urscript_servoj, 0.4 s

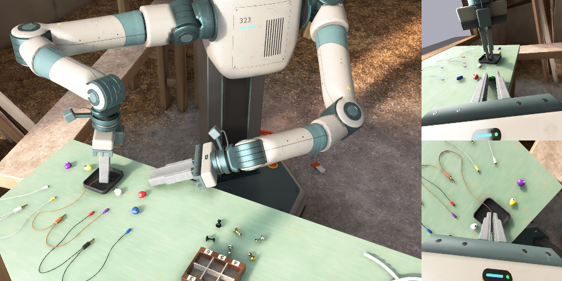R joints -30 92 30 121 -95 95 -44, 405 -555 19, -4 -15 -99, -97 24 0, 5. L joints 61 -11 -78 73 107 -41 127, 449 -429 17, -33 -89 -32, -94 35 0, 20. Torso joints 555. Camera 1358 -578 830, -76 25 -61, 32 95 0
servoj([-0.5288, 1.6035, 0.5254, 2.1200, -1.6564, 1.6619, -0.7683]) # right
rq_move(245) # right
servoj([1.0706, -0.1915, -1.3542, 1.2732, 1.8677, -0.7073, 2.2120]) # left
rq_move(214) # left
set_torso([0.555])

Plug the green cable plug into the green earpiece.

servoj([-0.5412, 1.6071, 0.5121, 2.1157, -1.6662, 1.6389, -0.7681]) # right
rq_move(255) # right
servoj([1.0657, -0.1956, -1.3527, 1.2627, 1.8698, -0.7107, 2.2020]) # left
rq_move(254) # left
